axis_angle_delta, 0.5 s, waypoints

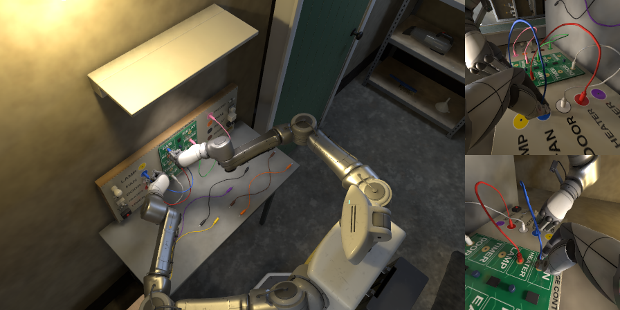R 788 75 286, 88 2 -47, -2 100 0, 0, tips 17 40 134, 18 56 136, 7 48 68, -11 46 60. L 799 197 226, 88 1 -48, -1 100 0, 0, tips 16 -39 136, 19 -47 133, 7 -48 68, -11 -47 60. Base. Camera 113 529 1492, 35 -43 -83, -72 -69 6

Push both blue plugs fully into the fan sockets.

right position: -2.3 -0.1 0.1; rotation: 0.98 -0.07 -0.16 3.0; gripper: 0.8; thumb: -0.1 -0.8 0.0; index: -0.1 1.4 -0.1; middle: 0.0 -0.3 1.0; ring: 0.0 -0.3 1.0
left position: -3.0 0.1 0.8; rotation: -0.99 -0.14 0.02 3.0; gripper: 0.9; thumb: -0.1 0.6 -0.1; index: -0.3 -2.4 0.3; middle: 0.0 0.1 1.1; ring: 0.0 0.3 0.9
base: 0.1 0.0 0.0
